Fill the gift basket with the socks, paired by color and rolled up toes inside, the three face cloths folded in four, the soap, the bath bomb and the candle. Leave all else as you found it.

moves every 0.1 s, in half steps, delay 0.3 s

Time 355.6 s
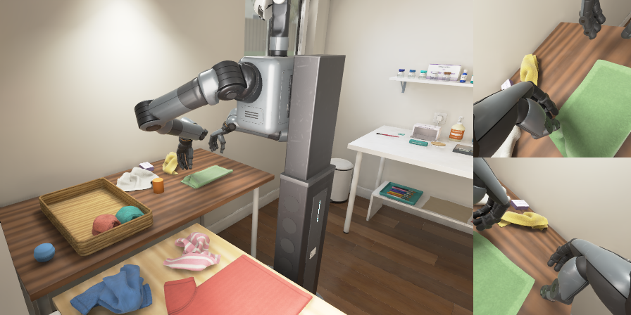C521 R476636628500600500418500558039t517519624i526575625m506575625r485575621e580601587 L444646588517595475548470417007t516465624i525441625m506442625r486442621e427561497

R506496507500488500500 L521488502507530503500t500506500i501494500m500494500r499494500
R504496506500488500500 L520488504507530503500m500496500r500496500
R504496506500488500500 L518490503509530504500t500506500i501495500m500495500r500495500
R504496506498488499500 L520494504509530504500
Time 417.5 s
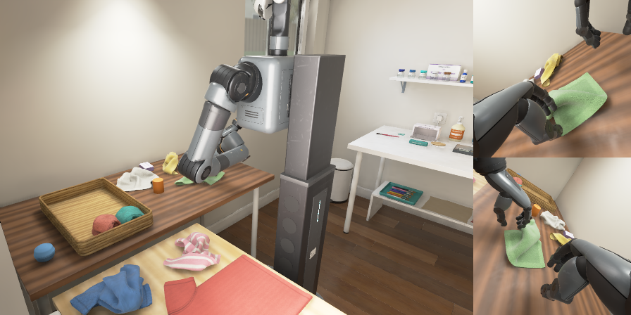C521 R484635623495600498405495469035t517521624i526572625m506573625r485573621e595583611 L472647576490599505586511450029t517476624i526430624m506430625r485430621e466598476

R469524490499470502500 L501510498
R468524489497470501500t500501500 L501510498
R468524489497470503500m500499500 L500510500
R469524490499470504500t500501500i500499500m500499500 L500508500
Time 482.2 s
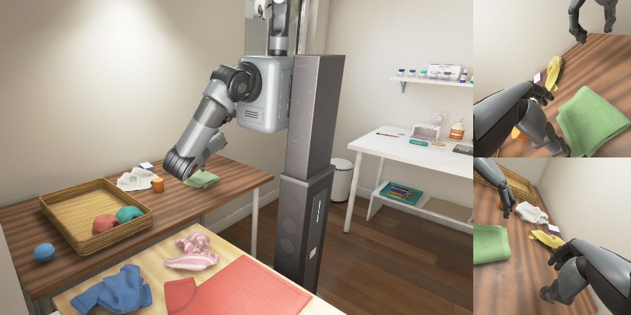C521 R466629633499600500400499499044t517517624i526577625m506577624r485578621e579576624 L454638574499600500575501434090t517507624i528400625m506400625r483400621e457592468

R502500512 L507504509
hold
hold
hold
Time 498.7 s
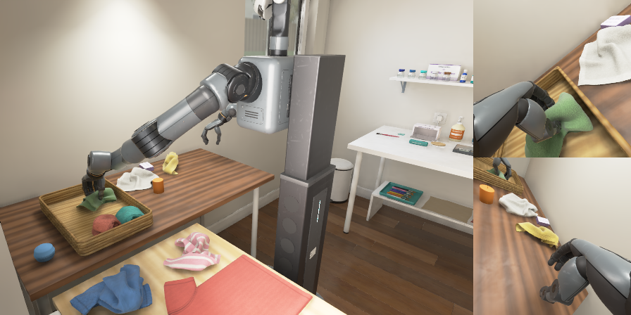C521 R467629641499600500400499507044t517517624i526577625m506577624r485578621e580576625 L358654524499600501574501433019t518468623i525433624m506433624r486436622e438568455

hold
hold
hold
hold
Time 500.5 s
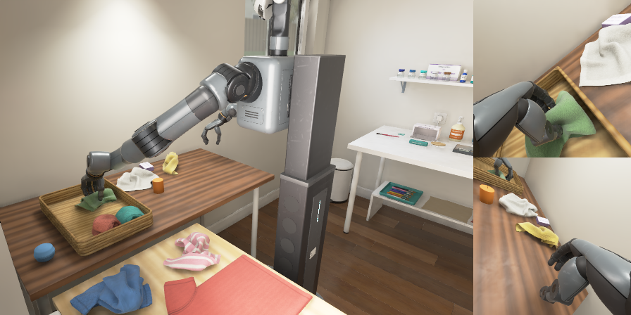C521 R467629641499600500400499507044t517517624i526577625m506577624r485578621e580576625 L356655525499600501574501432031t517477623i526429625m506429624r485429621e437569458

L497500503i501494500m500493500r500496500
L497500503t500510500i501491499m500490500r499493500
L494500504
Lt501508500i501492500m500492500r499494500
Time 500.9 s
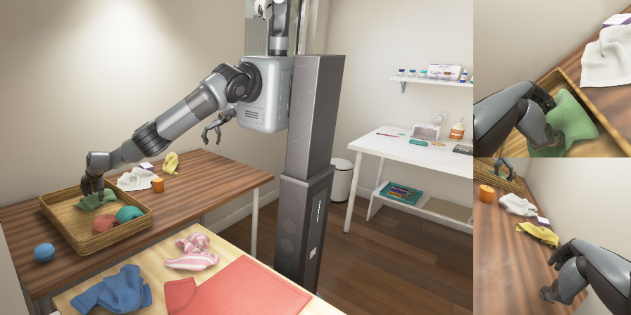C521 R467629641499600500400499507044t517517624i526577625m506577624r485578621e580576625 L356655526499600501574501432049t517486623i526421625m506421624r485424621e437569459

L497500503t501507500i501493500m500493500r500495500
L497502503502500501500t500507500i500498501m500493500r499494500
L497500503t500507499i500498500m500493499r499494500
L497500503m500499500r500495500
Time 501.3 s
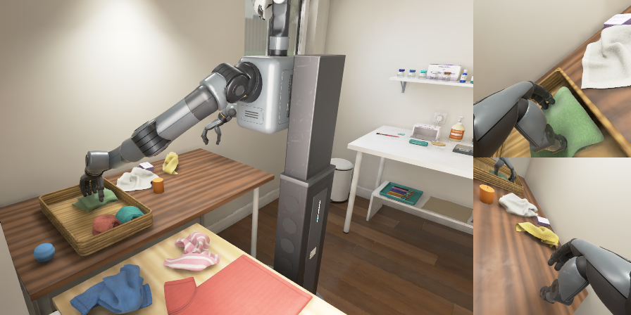C521 R467629641499600500400499507044t517517624i526577625m506577624r485578621e580576625 L355654527499600501574501432068t517496623i527412624m506411624r484416621e437569460

L495500502t500506499i500496500m500500501r499494500
L497500503m500501501
L497500503t500503500i500498500
Lt500500501
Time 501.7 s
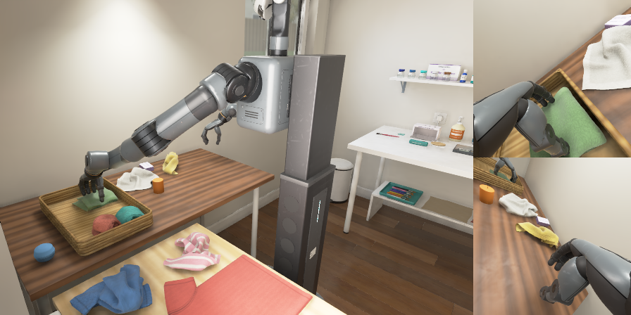C521 R467629641499600500400499507044t517517624i526577625m506577624r485578621e580576625 L354654528499600502574502432081t517503623i528408624m506403624r483409621e436569461

Lt500499501
Lt500497501
Lt500494501i500503501m500501500r500504500
Lt500489502i500506501m500502500r501506500
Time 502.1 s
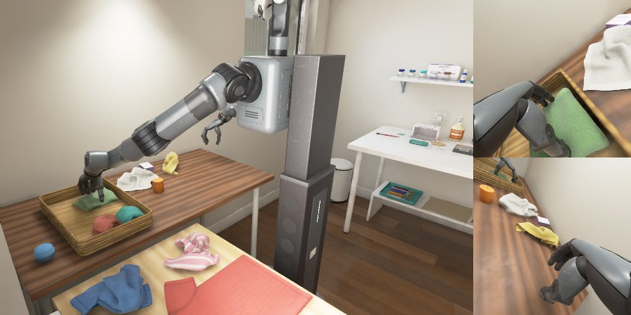C521 R467629641499600500400499507044t517517624i526577625m506577624r485578621e580576625 L353655528499600502574502433086t517507623i528405625m506404625r483405621e436569462

L500494500t500486502i499508501m500504500
L499486502t500490501i500505500m500503500
L499482502499498502500t500497500i500501500m500501500r500499500
L500482500t500506499i501494500m500497500r500495500
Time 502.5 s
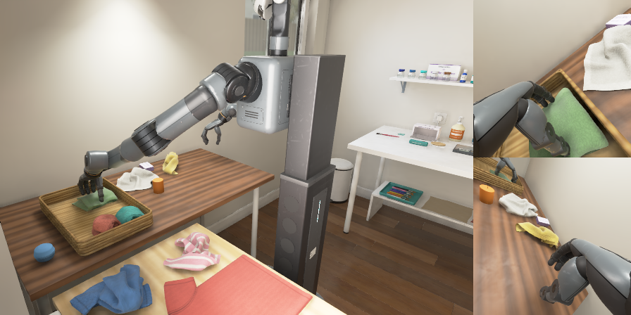C521 R467629641499600500400499507044t517517624i526577625m506577624r485578621e580576625 L353654528499600502574502432076t517500625i528409625m506406625r483409621e436569462

L500484500498500499500t500510499i501491500m500495500r499493500
L501484498t500506499i500496499m500499500r500497500
L506474490
L512464475t500501499i500500499m500503500r500503500
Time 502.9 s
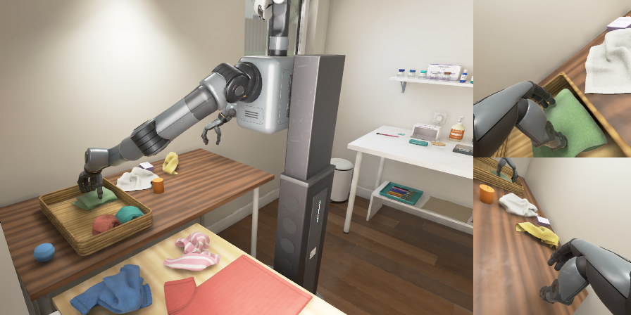C521 R467629641499600500400499507044t517517624i526577625m506577624r485578621e580576625 L353651528498600501574502433069t517495625i527411625m506407625r483409621e436568460

L514460469t500498500i500503500m500504500r500503500
L514458469t500497500i499506500m500505500r500505500
L514460469t500496500m500505500r500504500
L514460471t500496500i500505500m500505500r500505500
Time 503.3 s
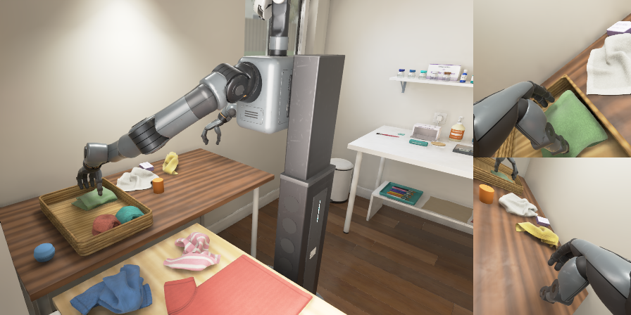C521 R467629641499600500400499507044t517517624i526577625m506577624r485578621e580576625 L354646526498600501574501433078t517501624i528406625m506406625r483406621e436565455

L514460471t500497500i500504500m500504500r500505500
L514462471t500497500m500503500
L509476482t500497500
Lt500496500
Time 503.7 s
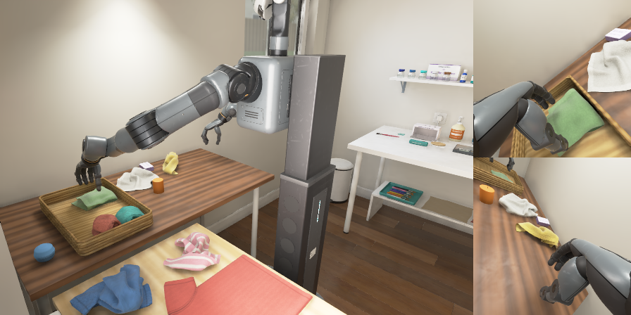C521 R467629641499600500400499507044t517517624i526577625m506577624r485578621e579576625 L357637519498600501574502433068t517497624i527412625m506412625r484411621e438558446

Lt500498500i500502500m500501500
Lt500494500i500504500m500502500
Lt499500500i500501500m500501500
Lt499500500i500498500m500499500
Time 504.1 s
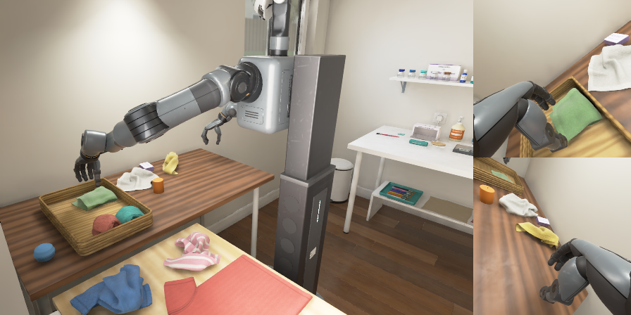C521 R467629641499600500400499507044t517517624i526577625m506577624r485578621e579576625 L359632515499600501574502433061t517493624i527415625m506415625r484415621e439553441

R494494500500498504500 L509486504t500500499i500499500m500501500r500501500
R480482503501492509500 L521466513t500499500m500501500
R468474505499488513500 L529450520t500501500m500501500r500503500
R465472506500488515500 L534446522t500496500i500504500m500502500
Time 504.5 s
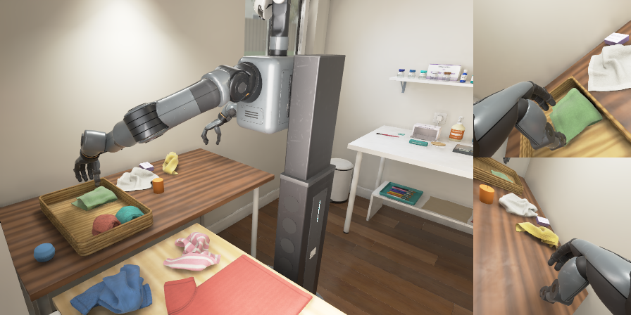C521 R467629641499600500400499507044t517517624i526577625m506577624r485578621e579576625 L359632515499600501574501433059t516491624i527416625m506415625r484415621e439552441

R465474506500488515500 L534446522499500497500t500498500i500502500m500502500
R466472504500488515500 L532446521m500501500r500502500
R466476504499490514500 L537452527499502497500t500494500i500504500m500503500r500503500
R466480504499490514500 L545464537498504499500t500499500i500501500m500501500r500502500e496476499
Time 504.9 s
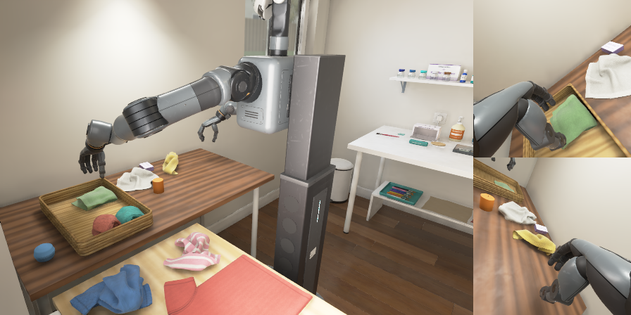C521 R461625641491600500400491500044t517517624i526577625m506577624r485578621e577575626 L365623519499600501574502433057t517491624i527417625m506417625r484417621e440547438

R468484505499490514500 L550472543500504500500t500496500i500503500m500502500r500502500e498488499
R467484506497492512500 L551476546501504498500t500499500i500501500m500502500
R468484505497492512500 L553476547501504498500t500496500i500502500
R468482505499490513500 L553474547500504500500t500499500i500501500r500501500
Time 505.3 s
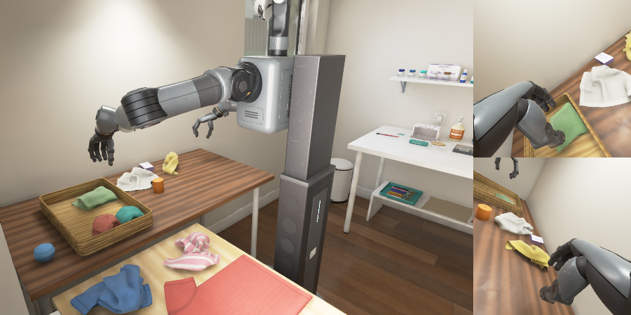C521 R452619642479598498403479491044t517517624i526577625m506577624r485578621e572574628 L374612526499600500573500432049t517486624i526421625m506419625r484420621e440541436

R468484505497490512500 L553474547500504500500t500497500i500503500m500502500r500501500
R467484506497492512500 L551476544500504500500t500501500i500501500m500501500
R468486505497492512500 L551476546500504500500t500501500m500501500r500501500
R468484505499492513500 L553476547501504498500t500501500m500501500r500501500
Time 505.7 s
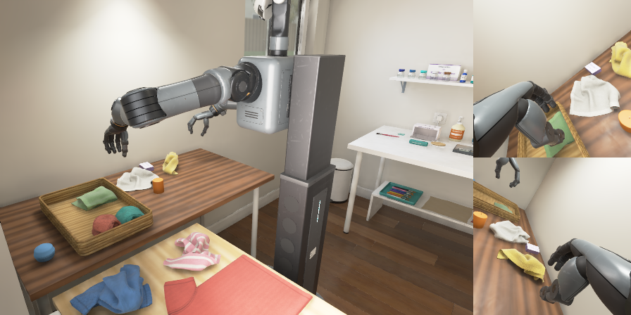C521 R446616643472596495405471485044t517517624i526577625m506577624r485578621e568573628 L384607535500600500572500430045t517483624i526422625m506421625r485421621e440542437

R468488505499492513500 L553480547501504498500
R471492503498492510500 L556488550500506500500
R471498503497492507500 L557496552500506500500
R471498503496492509500 L559498553500506500500
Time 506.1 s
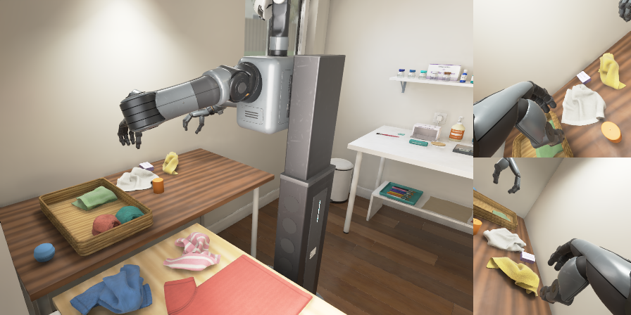C521 R438612644464593492410463480044t517517624i526577625m506577624r485578621e562573628 L395602545500600500570500428044t517484624i526423625m506422625r485422621e438545440

R471500502496492509500 L559500553500506500500
R471498503498494510500 L559498553500506500500
R471498503499494508500 L559498551500506500500
R471498503497492507500 L559498551501506498500
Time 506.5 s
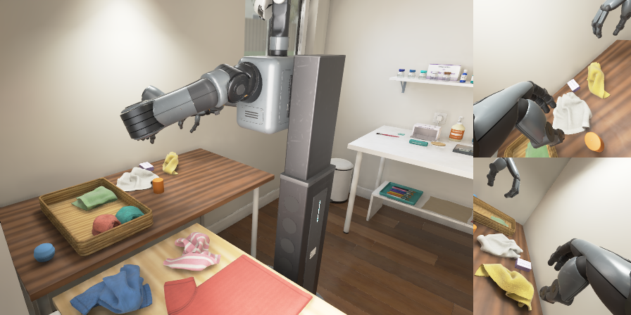C521 R432612645458590487414456475044t517517624i526577625m506577624r485578621e554573627 L408600556500600500567500425044t517484624i526423625m506423625r485422621e435553447

R471498503496492509500 L557498552501506498500
R469498503496494509500 L557498552500504500500e490524558
R476500501498496506500 L546498542500504500500
L522498520
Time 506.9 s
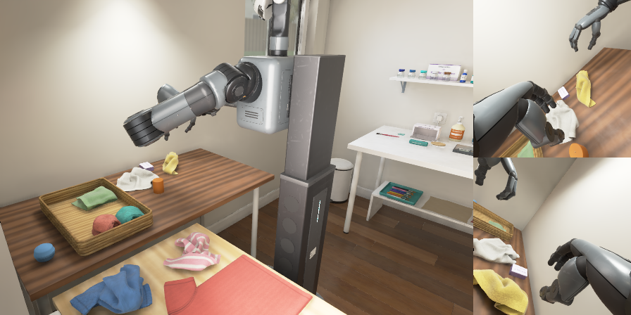C521 R425611645453587483418450471044t517517624i526577625m506577624r485578621e546573625 L420600568500600500563500423044t517484624i526423625m506423625r485422621e433561458

hold
hold
hold
R500500500
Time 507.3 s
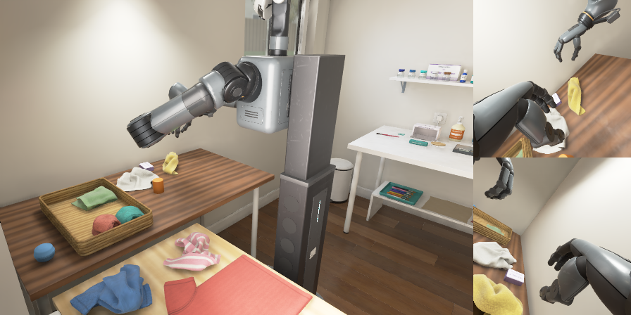C521 R420611646450584480422446469044t517517624i526577625m506577624r485578621e538571623 L429599576500600500561500421044t517484624i526423625m506423625r485422621e431565467

hold
R500508500e499506502 L500508500e500508500
R500520500e499518502 L500520500e500522500
R500534500e500534500 L500534500e500534500
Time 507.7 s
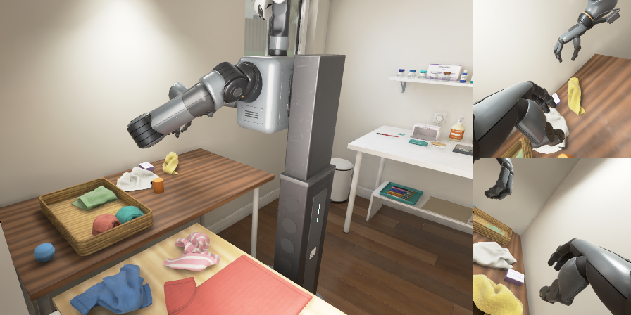C521 R420611646450584480422446469044t517517624i526577625m506577624r485578621e539571623 L429599576500600500561500421044t517484624i526423625m506423625r485422621e431565467

R500544500499498502500e498542499 L500544500e501542498
R500556500e497546497 L500554500e503548499
R500552500500500500500e497546497 L500554500e503548499
R500544500e501544498 L500546500e500544500
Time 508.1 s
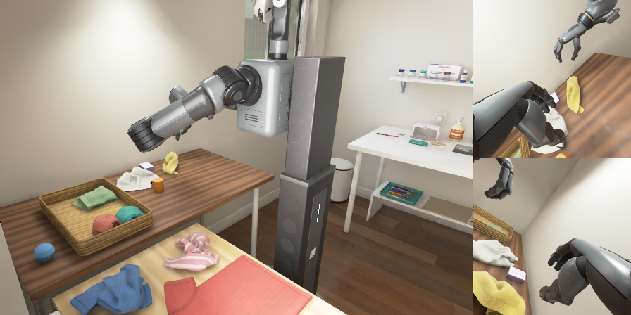C521 R420616646450584480422446469044t517517624i526577625m506577624r485578621e538577623 L429605576500600500561500421044t517484624i526423625m506423625r485422621e432572467

R500538500e502542501 L500538500e500542500
R500542500e502542501 L500540500e500542500
R500540500e502542501 L500540500e500542500
R500540500e502542501 L500542500e500542500
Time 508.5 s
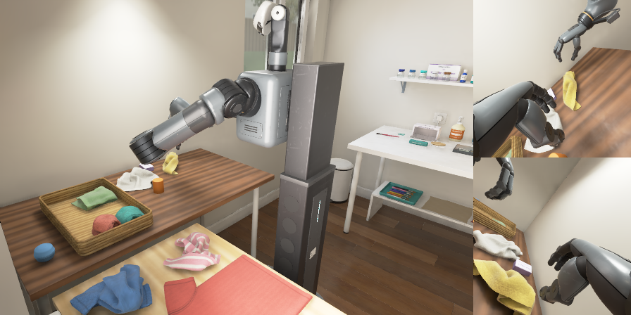C521 R420626646449584480422445469044t517517624i526577625m506577624r485578621e538585623 L429615576500600500561500421044t517484624i526423625m506423625r485422621e432579467

R500540500e502542501 L500540500e500542500
R500542500e500544500 L500542500e500542500
R500538500e502542501 L500536500e498540499
R500526500e505538504 L500526500e497534501
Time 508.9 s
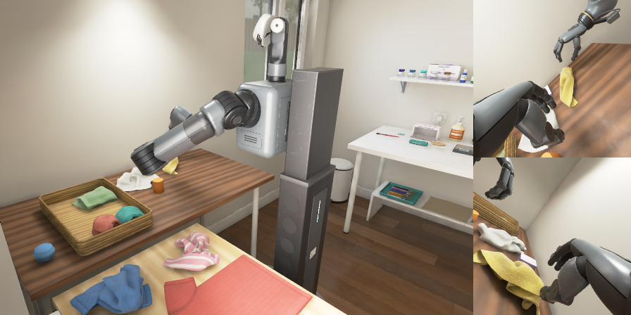C521 R420635646449584480422446469044t517517624i526577625m506577624r485578621e538594623 L429624576500600500561500421044t517484624i526423625m506423625r485422621e432589467

R502510501 L500512500
hold
R501500498
hold
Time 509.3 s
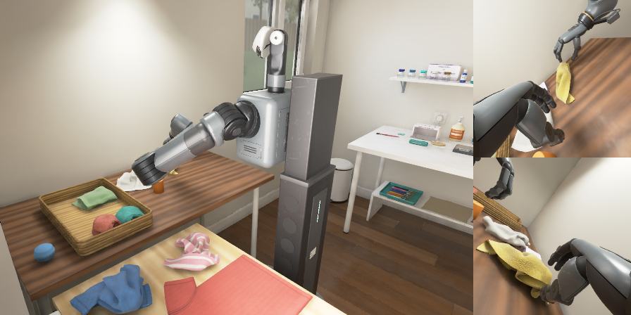C521 R420643646450584480422446469044t517517624i526577625m506577624r485578621e539604623 L429632576500600500561500421044t517484624i526423625m506423625r485422621e431598467

hold
R490502498498500506500t500498500i500502500m500502500r500502500
R481504495496502509500t500497500i500503500m500503500
R476504490497502512500t500495500i500505500m500505500r500504500 L501500498
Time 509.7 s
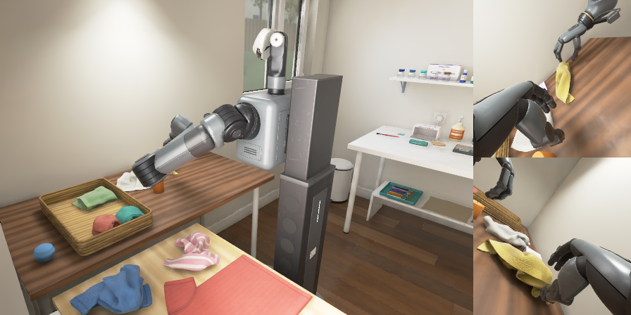C521 R420643646449584480422446469044t517517624i526577625m506577624r485578621e539603623 L429632576500600500561500421044t517484624i526423625m506423625r485422621e431598467

R476506490498502510500
R483510493498502506500
R489514496r500501500
R494518498
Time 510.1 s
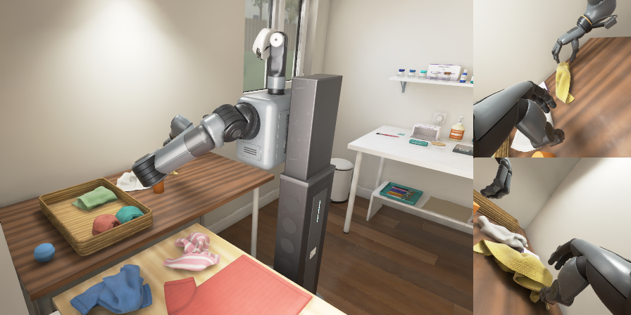C521 R417644645445580479425441471049t517514624i527580625m506580624r484580621e535604621 L429632576500600500561500421044t517484624i526423625m506423625r485422621e431598467

R494516498
hold
R498502499
hold
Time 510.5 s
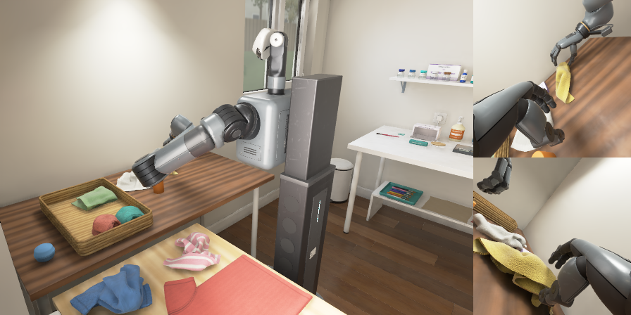C521 R414647643442579478426438472054t517511624i527582625m506582624r484582621e531604618 L429632576500600500561500421044t517484624i526423625m506423625r485422621e431598467

hold
hold
hold
R496506499
